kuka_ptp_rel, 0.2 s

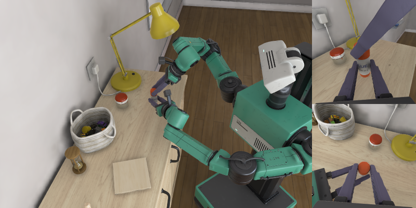R joints 73 112 -32 125 -91 95 49, 346 -390 945, 52 -37 -77, -57 -82 1, 29. L joints 85 -17 -88 58 -52 28 -48, 349 -393 890, -8 -94 -34, -100 8 0, 28. Torso joints 530. Camera 769 367 1717, -35 -62 -70, -85 53 -4

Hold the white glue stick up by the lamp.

R: PTP_REL {A1 0.20, A2 0.24, A3 -0.27, A4 0.00, A5 0.17, A6 -0.25, A7 -0.08}
R: GRIP(19.5)
L: PTP_REL {A1 0.11, A2 -0.08, A3 -0.07, A4 -0.07, A5 0.03, A6 0.02, A7 0.21}
L: GRIP(17.8)
